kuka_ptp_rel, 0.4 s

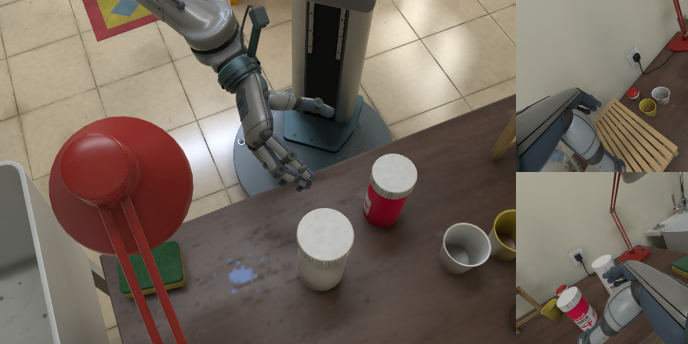R joints 119 39 64 121 22 24 -27, 497 124 141, -5 91 -42, 100 5 0, 93, tips 15 -11 122, 22 104 119, 4 105 123, -13 105 120, -28 102 98. L joints 134 90 104 104 -31 -159 100, 364 476 304, 0 0 -100, -89 -45 0, 93, tips 15 10 122, 21 -103 119, 4 -105 123, -13 -106 119, -28 -102 98. Torso joints 635. Camera 871 210 782, -42 -21 -88, -33 94 -6

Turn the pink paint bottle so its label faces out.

R: PTP_REL {A1 18.33, A2 6.16, A3 -10.19, A4 5.96, A5 15.31, A6 -7.84, A7 -3.39}
L: PTP_REL {A1 -0.04, A2 -0.08, A3 -0.04, A4 -0.09, A5 -0.17, A6 0.15, A7 -0.15}
